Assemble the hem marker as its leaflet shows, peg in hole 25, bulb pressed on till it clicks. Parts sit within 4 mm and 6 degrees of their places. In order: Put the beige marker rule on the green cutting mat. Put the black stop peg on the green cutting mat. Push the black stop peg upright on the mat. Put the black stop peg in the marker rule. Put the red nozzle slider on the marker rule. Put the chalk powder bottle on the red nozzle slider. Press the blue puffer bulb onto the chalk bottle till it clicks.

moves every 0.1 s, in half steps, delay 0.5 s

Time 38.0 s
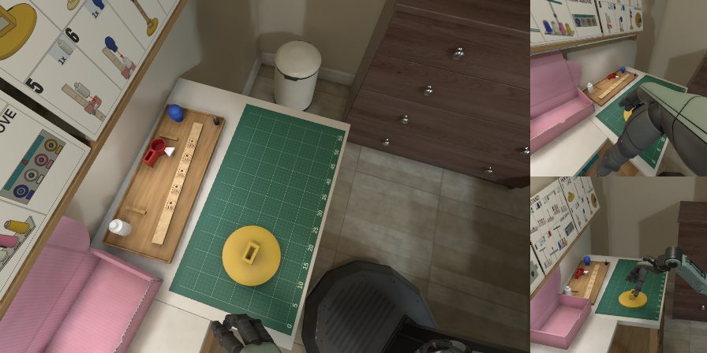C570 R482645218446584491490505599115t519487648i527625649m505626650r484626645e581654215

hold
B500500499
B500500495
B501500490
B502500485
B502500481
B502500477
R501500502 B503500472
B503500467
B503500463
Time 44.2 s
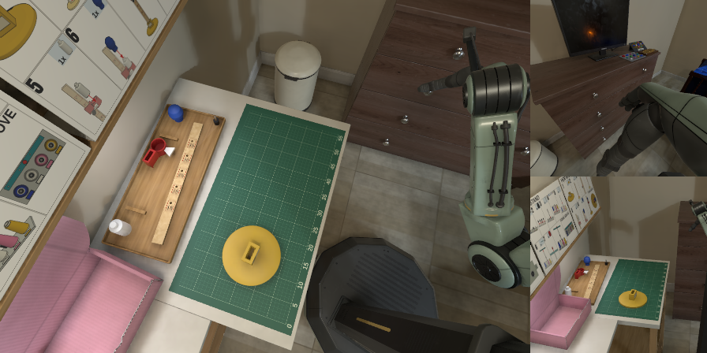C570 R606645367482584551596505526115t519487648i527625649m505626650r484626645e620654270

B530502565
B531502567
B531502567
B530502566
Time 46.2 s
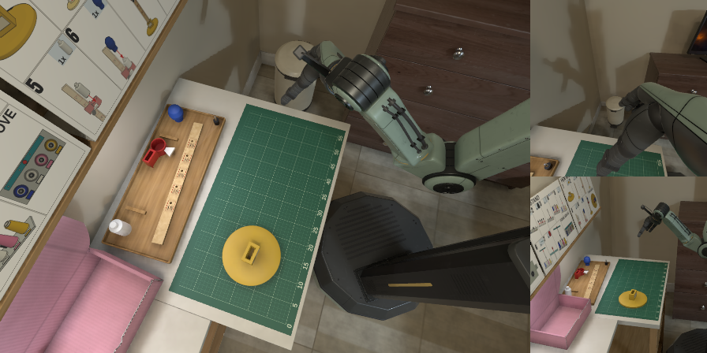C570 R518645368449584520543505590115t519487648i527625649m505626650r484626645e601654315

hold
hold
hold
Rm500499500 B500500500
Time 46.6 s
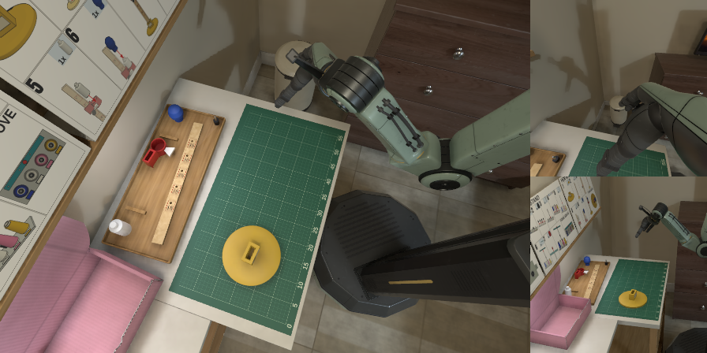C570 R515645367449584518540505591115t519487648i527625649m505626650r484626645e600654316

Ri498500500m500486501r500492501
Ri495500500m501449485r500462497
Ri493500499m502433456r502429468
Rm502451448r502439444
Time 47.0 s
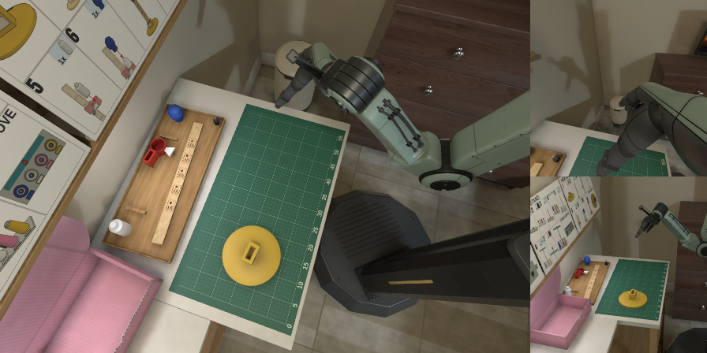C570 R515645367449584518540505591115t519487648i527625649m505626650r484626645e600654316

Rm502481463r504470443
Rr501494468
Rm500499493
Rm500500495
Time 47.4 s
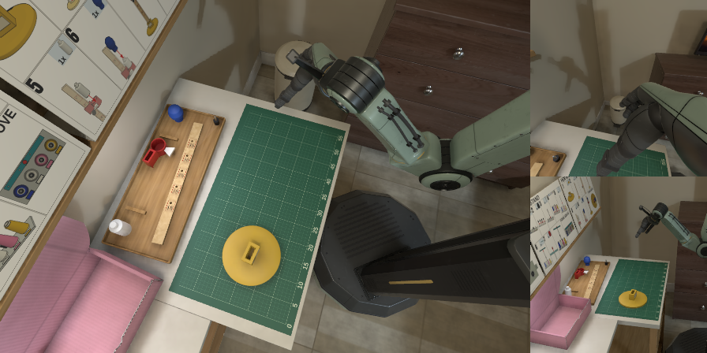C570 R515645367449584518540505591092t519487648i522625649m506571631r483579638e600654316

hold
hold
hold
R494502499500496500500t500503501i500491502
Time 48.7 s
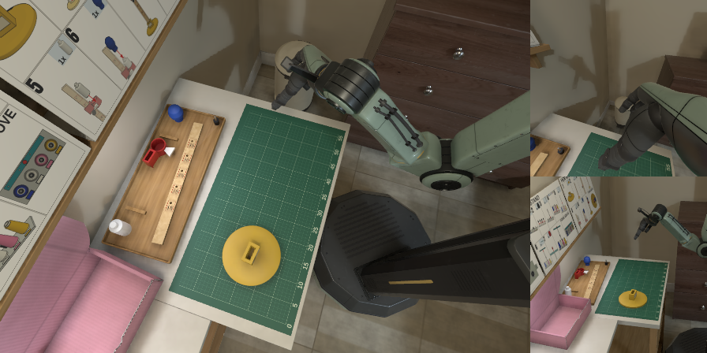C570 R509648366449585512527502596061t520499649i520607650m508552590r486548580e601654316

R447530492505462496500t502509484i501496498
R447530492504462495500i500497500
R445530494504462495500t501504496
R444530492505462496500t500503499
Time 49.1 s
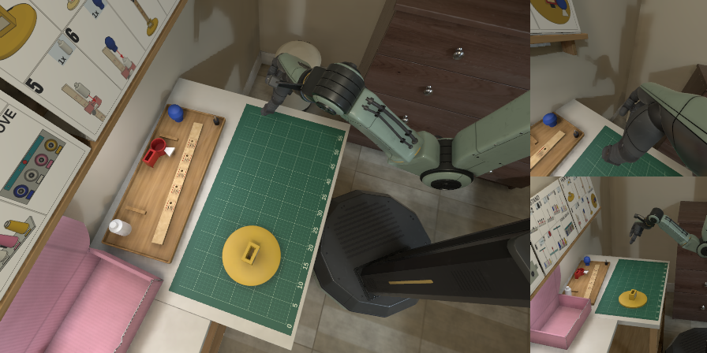C570 R498655364451587501499499600041t520512647i521592635m508552590r486548580e600654317

R445530494505464496500t499499502i500499499
R445530494505464496500t500501501i501497498m500500498r500500498
R445532494505462494500t500502499i500501500m500501500r500500499
R444530492504462495500i500501501m500500501
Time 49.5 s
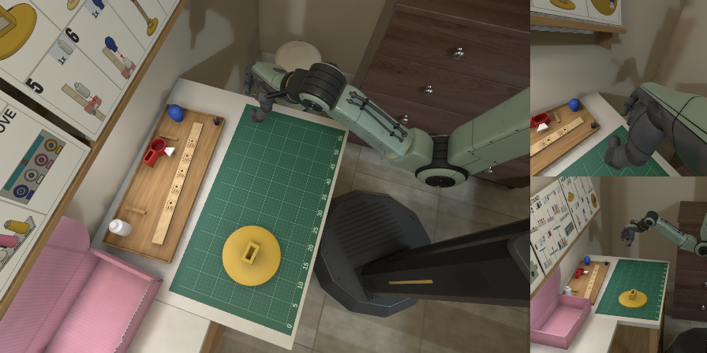C570 R486662361457590490470496595027t522523629i522587631m508552590r486548580e596653319

R444530492505462496500m500500501r500500501
R446530491505462496500
R446530491504464495500
R444530492504464495500
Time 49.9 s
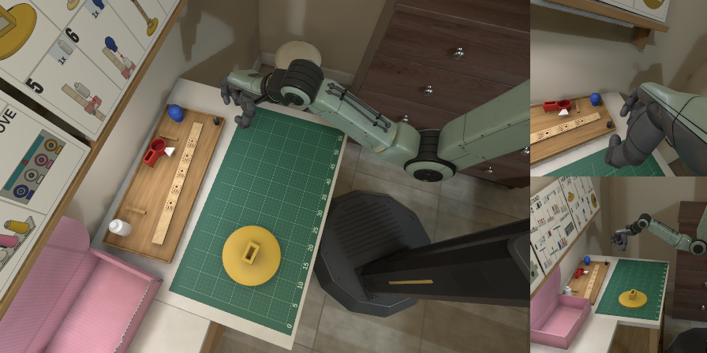C570 R474670359465592482444495583025t522524630i523585629m508552589r486548579e589651322

R444530492504462495500
R444530492505464496500
R448530491505466496500
R453532490505468496500
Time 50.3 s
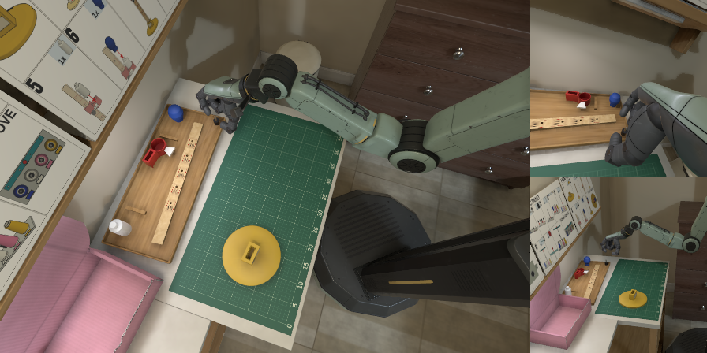C570 R462677357476594476422496563024t522527628i522586631m508553590r486548580e579647327

R462530493503474498500
R472526496502482499500
R483520498502490499500
R493514498
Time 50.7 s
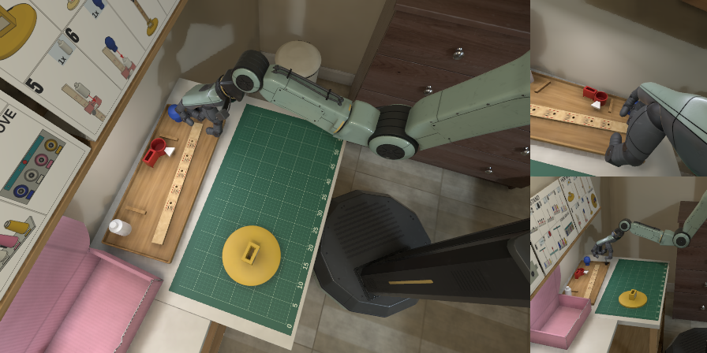C570 R450684355487596474408498539024t522527628i522586631m508553590r486548580e566640332

R499506498
hold
R500500500500498500500
hold
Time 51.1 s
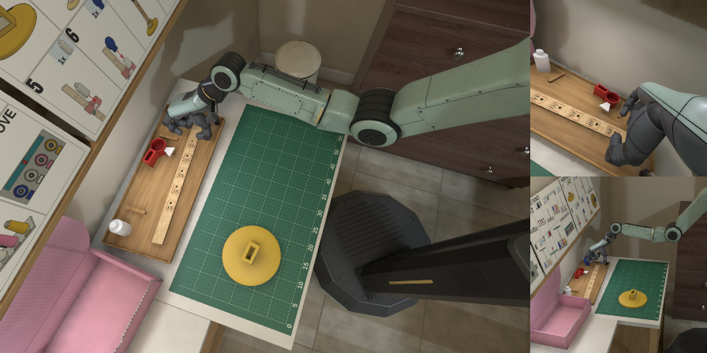C570 R443691354494597475402500522024t522527628i522586631m508553590r486548580e557634336

hold
hold
hold
R500508500
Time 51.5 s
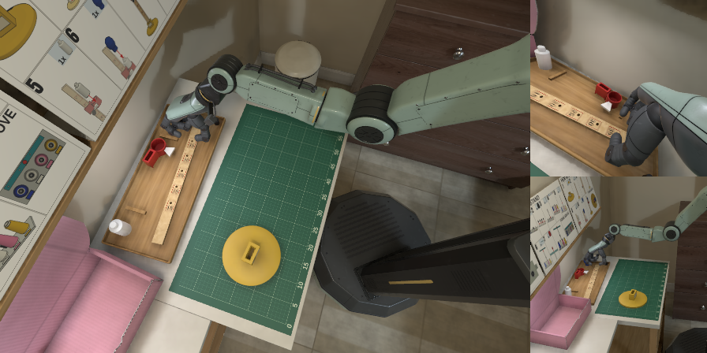C570 R443692353495597475402500521024t522527628i522586631m508553590r486548580e557633336

R500518500
R500528500
R498534501
R498532501501502502500
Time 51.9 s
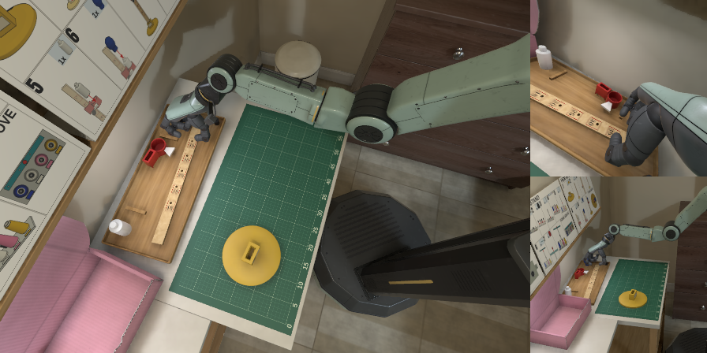C570 R443692353495597475402500521024t522527628i522586631m508553590r486548580e556633336

R500524500
R502518499
R500512500
R498508501
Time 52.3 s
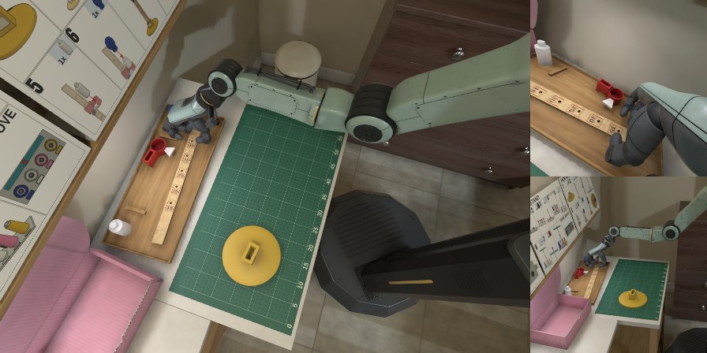C570 R443698353495597475402500520024t522527628i522586631m508553590r486548580e556632336

R500506500
hold
R502506499499500498500i499501500
hold
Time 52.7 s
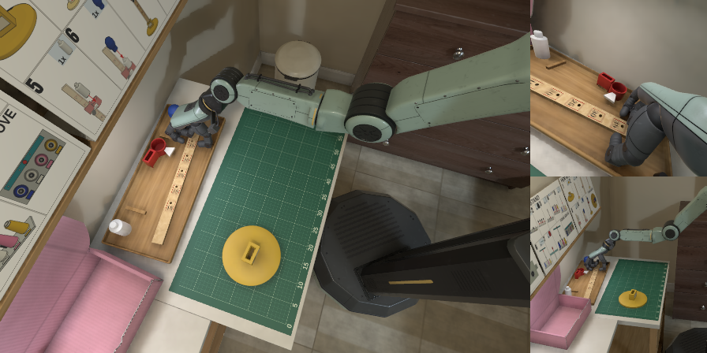C570 R442702354494597475402500521024t522527628i522586631m508553590r486548580e555632336

hold
Rt500501500i500499500
Rt500505500i500495500
Rt500508500i501492500
Ri500496500
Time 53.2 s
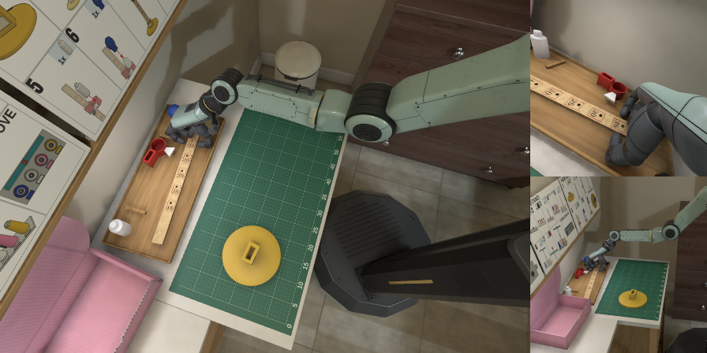C570 R442702353493597475402499521023t522527628i522586630m508553590r486548580e555632336

Rt500501499i500498499m500500499r500500499
R503506500t501503498i501496498m500500496r500500497
Rt501507497i501491497r500500496
Rm500500496r500500496
Rt501508498i501492498m500500496r500500497
Rt501509497i501491497m500500496r500500497
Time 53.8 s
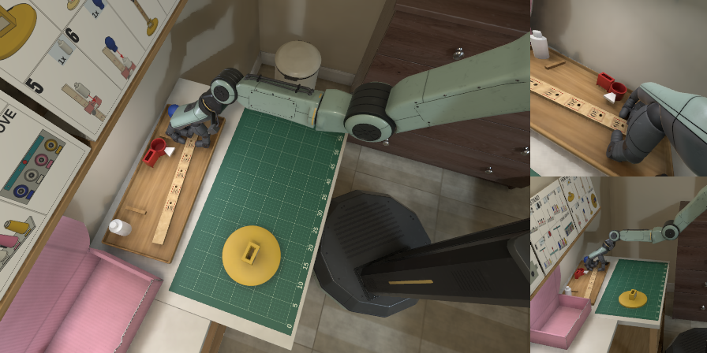C570 R442702354493597475402499521014t522534629i523581630m508553590r486548580e555632336

Rm500500496r500501497
Rt501509497m500500496r500501497
Rm500500496r500501497
hold
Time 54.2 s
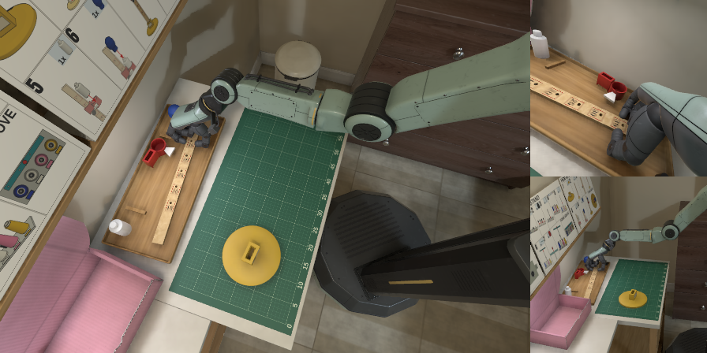C570 R442702354494597475402499521012t522534628i523579629m508553585r486548575e555632336

R502500499502500499500m500501497r500501497
R503494498504500499500
R502480496508500501500t500507497i501492497r500501498
R501466494514500502500t500504499i501495499r500502499
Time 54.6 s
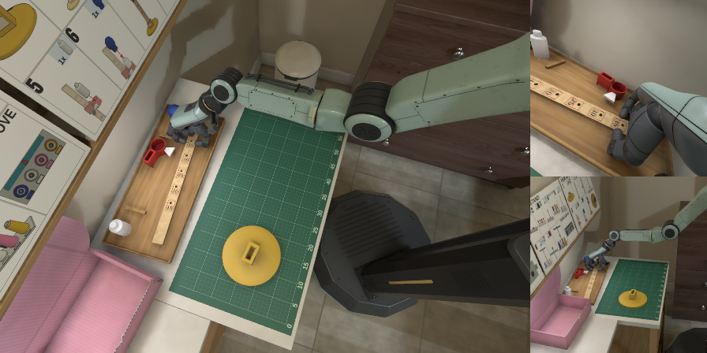C570 R442702354494597475402499521012t522535628i523579629m508553579r486549571e555632336

R502456493517500502500i500496499
R504448492518500501500t501505498i501495498
R503440488521502502500t500506497i501494497
R505434484526502501500t500507497i501493497
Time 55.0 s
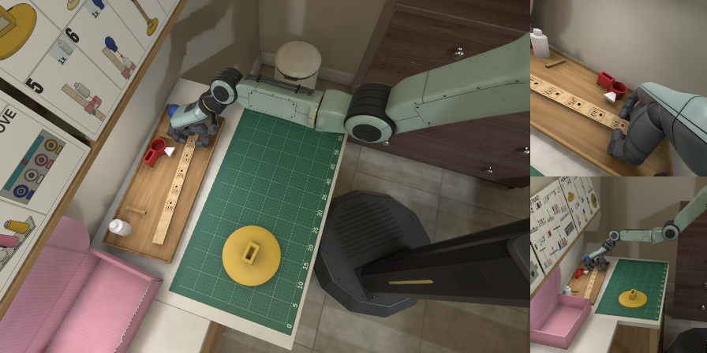C570 R442702354494597477402499521012t522535628i523579630m508554576r486550568e557634335

R508428477530502503500t501508497i502492497
R508424471532502503500t501509496i502491496
R512422463534504502500
R513420458534504502500t500511496i501490496
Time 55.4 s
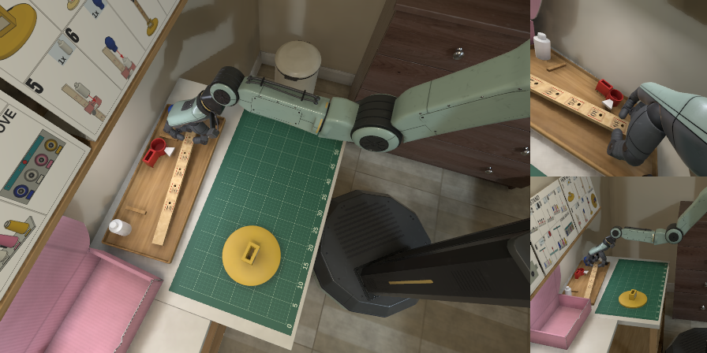C570 R443691352492599490402494521012t522535628i523578630m508554576r486552567e561637330

R516424451534504502500
R516428445534506502500
R517432440536506501500
R518436437536506501500
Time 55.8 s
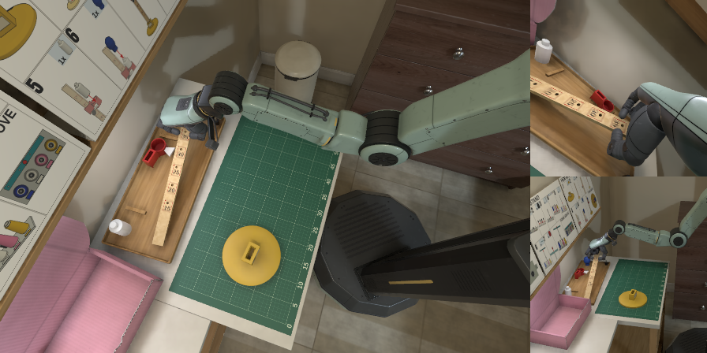C570 R445675348489599513403487521012t523535628i524578630m508554576r486552567e564641322

R516442431534508499500
R512444426534508499500
R508448421535508496500
R504452419534510495500
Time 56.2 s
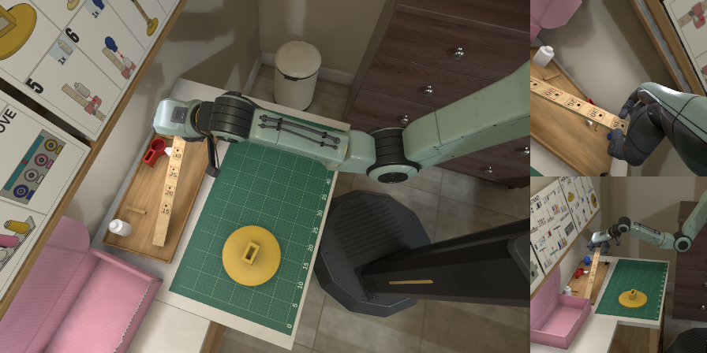C570 R448658338488592538405478521012t522535628i523578630m508554576r486552567e566642312

R499456416535510494500
R495460414535510494500
R493464410532510493500
R491470412531508492500
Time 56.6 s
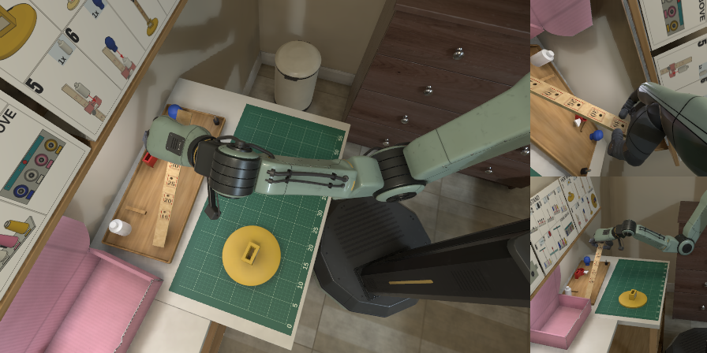C570 R452644324490578561406472520012t522535628i523579630m508554576r486552567e564640301

R491478424528508494500
R493484438524506495500
R495490456515504496500
R496494475508502497500
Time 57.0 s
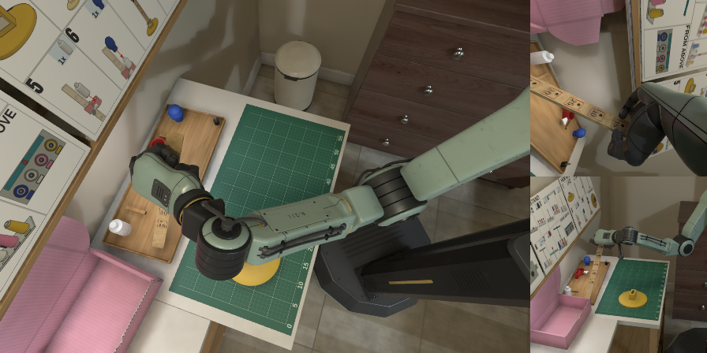C570 R452634306498560580407470520012t522535628i523579630m508554576r486552567e557632287

R500496490
Rt502509497i502491497
R501500502500500500500t501505498i501494498
Rt501504498i501495498
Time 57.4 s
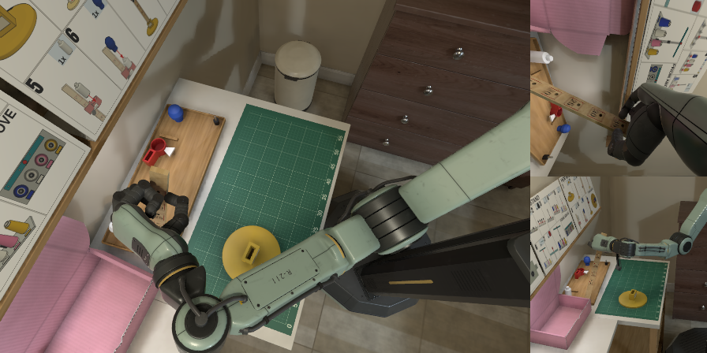C570 R451629291505543590406470519012t522535628i523579630m508554576r486552567e551623276

hold
hold
hold
hold
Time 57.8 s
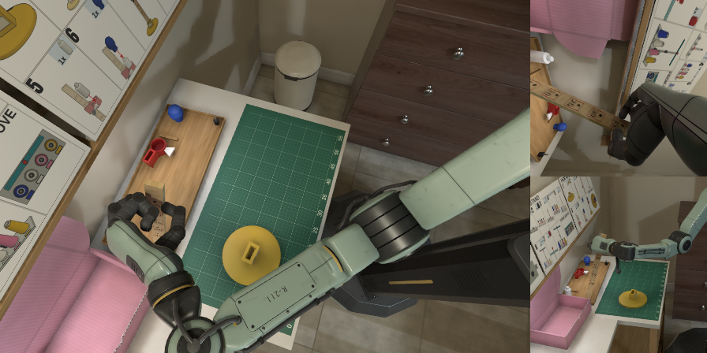C570 R451628289506540591406471519012t522535629i524578631m508554576r486552567e551622275

R498502501
hold
Rt501505499
hold
Rt501506498i501494497
R501496502t501508497i501493497
R504488499t501509497i501492497
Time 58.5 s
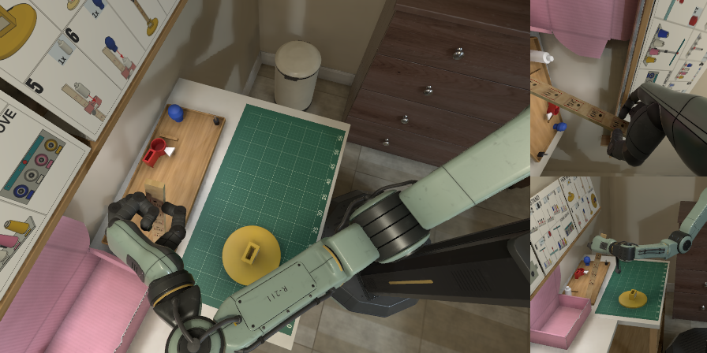C570 R451628289506540591406471519012t522534628i524578630m508554576r486552567e551622275

R509478496502496499500t501506498i501495498
R517470492503490498500t500505498i500496498
R526468491503482498500t501505498i501495498
R533470488505474496500t501506498i501494498
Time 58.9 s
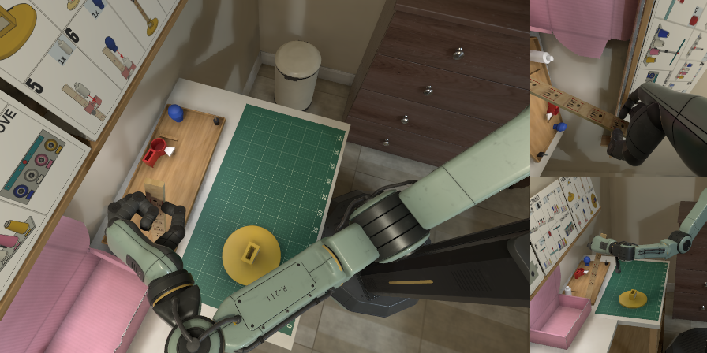C570 R451628289506540591406471519012t522534629i524578630m508554576r486552567e551622275

R539474486509470496500t501507497i501493497
R542478486510468497500t501508497i501492497
R542484486509466496500t501510496i501491496
R542484486509464496500t501511496i501490496
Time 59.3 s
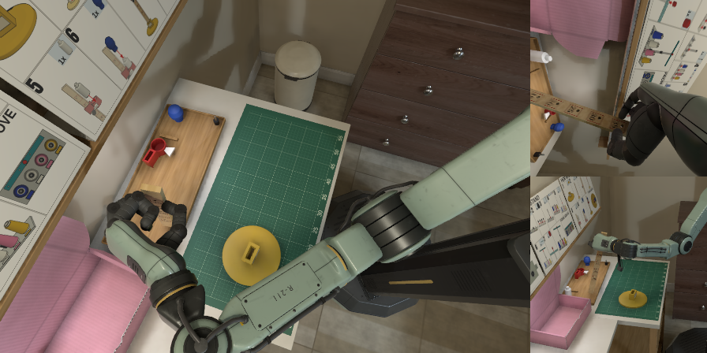C570 R453623288501539592405472513012t522535629i523578630m508554576r486552567e555627276

R542484486509464496500
R542484486509466496500
R540484487508466497500
R539486488508464497500
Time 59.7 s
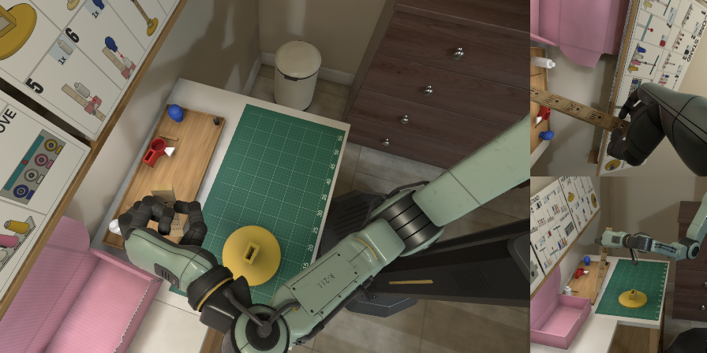C570 R461618284480535592404475488012t523535629i524578630m508554576r486552567e569638282

R539486488509464496500
R540484490509466496500
R540484490509466496500
R539484488509466496500
